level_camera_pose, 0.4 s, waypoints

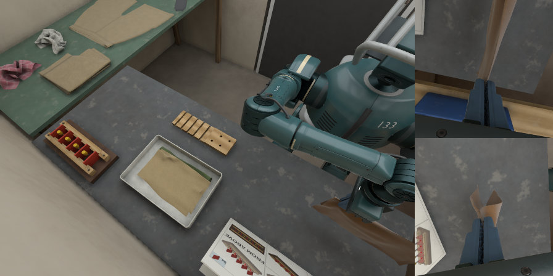R 347 573 115, 0 100 1, 57 -1 82, 3. L 506 571 -2, -1 100 0, 57 0 82, 3. Base. Camera 1576, -3 87 49, 100 4 0
R587643279500600501557499582003 L627643250499600500557500582003 B500500500

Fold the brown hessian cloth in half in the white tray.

R587643279500600501557499582005 L626643250500600500557500582006 B500480500
